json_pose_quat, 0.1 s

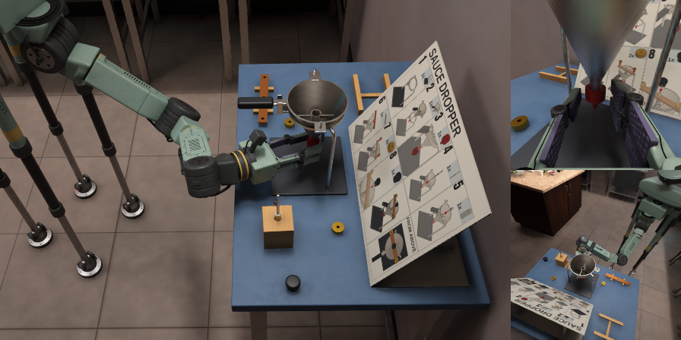R 906 33 961, 60 79 -12, 80 -60 1, 40. Base. Camera 1182 -679 1859, -30 53 -79, 88 47 -3
{"arm": {"position": [0.906, 0.033, 0.961], "rotation": [0.292, -0.668, -0.337, -0.596], "gripper": 0.040}, "base": [0.000, 0.000, 0.000]}

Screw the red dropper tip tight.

{"arm": {"position": [0.905, 0.036, 0.961], "rotation": [0.220, -0.703, -0.256, -0.626], "gripper": 0.046}}
